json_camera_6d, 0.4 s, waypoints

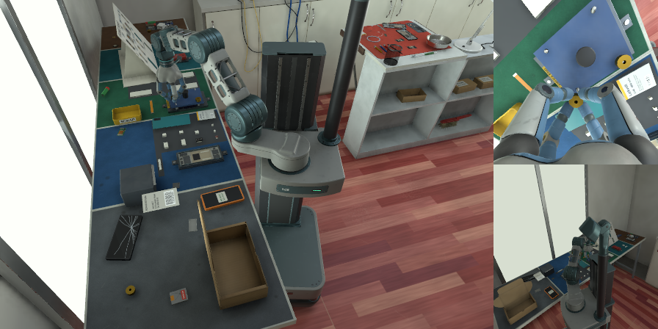R -329 -304 1497, 0 70 71, 41 65 -64, 19, tips 0 -18 157, 19 0 157, 0 19 157, -19 0 157. Base. Camera 933, 0 -70 -71
{"arm": {"position": [-0.329, -0.304, 1.497], "rotation": [0.913, -0.291, 0.285, 0.408, 0.651, -0.641], "gripper": 0.019, "thumb": [0.000, -0.018, 0.157], "index": [0.019, 0.000, 0.157], "middle": [0.000, 0.019, 0.157], "ring": [-0.019, 0.000, 0.157]}, "base": [0.000, 0.000, 0.000]}

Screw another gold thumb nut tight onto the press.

{"arm": {"position": [-0.323, -0.302, 1.504], "rotation": [0.844, -0.383, 0.375, 0.536, 0.600, -0.594], "gripper": 0.004, "thumb": [0.000, 0.000, 0.147], "index": [-0.011, 0.000, 0.139], "middle": [0.000, -0.010, 0.139], "ring": [0.010, 0.000, 0.139]}, "base": [0.000, 0.000, 0.000]}
